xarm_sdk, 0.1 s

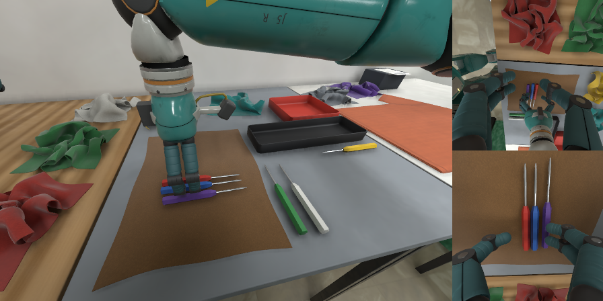R 412 6 35, -1 0 -100, -100 0 1, 53, tips 0 -34 135, 12 36 139, -12 35 139. L 370 171 210, -1 0 -100, 100 0 -1, 39, tips 0 29 145, 12 -28 146, -12 -28 146. Base. Head -12 38. Camera 193 -18 247, 77 -17 -61, -21 -98 0
right.set_servo_cartesian([411.9, 6.5, 34.9, 179.7, 0.2, -90.2])
right.set_gripper_position(355)
right.move_thumb(0.0, -34.1, 134.6)
right.move_index(11.5, 35.8, 138.6)
right.move_middle(-11.5, 35.5, 138.7)
left.set_servo_cartesian([369.7, 171.5, 209.8, -179.4, 0.1, 89.8])
left.set_gripper_position(264)
left.move_thumb(0.0, 28.6, 145.2)
left.move_index(11.5, -27.6, 146.3)
left.move_middle(-11.5, -27.6, 146.2)
base.move(0.0, 0.0, 0.0)
head.move(-12.1, 37.9)

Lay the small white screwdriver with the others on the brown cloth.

right.set_servo_cartesian([406.8, -7.9, 47.9, 179.6, -0.2, -85.7])
right.set_gripper_position(587)
right.move_thumb(0.0, -54.1, 145.6)
right.move_index(11.5, 50.9, 145.6)
right.move_middle(-11.5, 50.5, 145.7)
left.set_servo_cartesian([369.7, 171.4, 209.8, -179.4, 0.1, 89.8])
left.set_gripper_position(266)
left.move_thumb(0.0, 28.8, 145.2)
left.move_index(11.5, -28.0, 146.3)
left.move_middle(-11.5, -28.0, 146.3)
base.move(-0.1, 0.2, 0.0)
